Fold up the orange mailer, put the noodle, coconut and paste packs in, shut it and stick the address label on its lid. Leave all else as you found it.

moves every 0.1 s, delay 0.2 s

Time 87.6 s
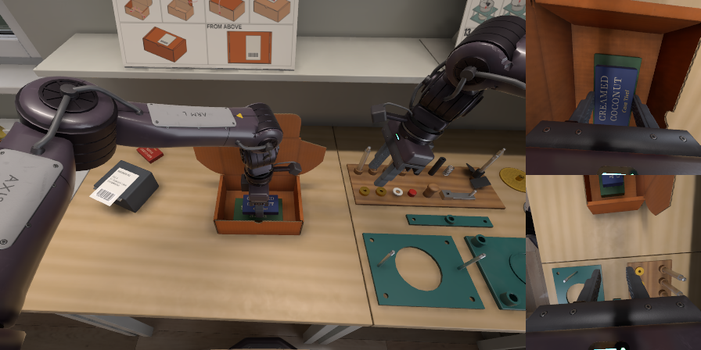C552 R567609338479598502502499600040e620532274 L501651343500600500499500400057e444548308 E500551

L499502499
hold
hold
hold
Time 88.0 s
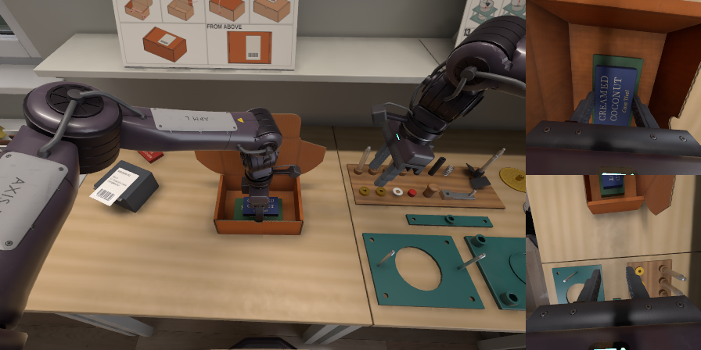C552 R567609338479598502502499600040e620532274 L501653344500600500499500400057e444549308 E500551

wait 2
R498499498 L497499499
R497498498
R498498499
hold
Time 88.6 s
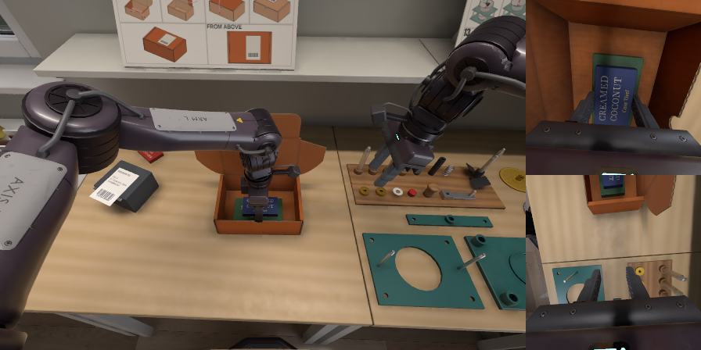C552 R567609338479598502502499600040e620532274 L500653344500600500499500400057e444549308 E500551

hold
L499499498500500500514
hold
hold
hold
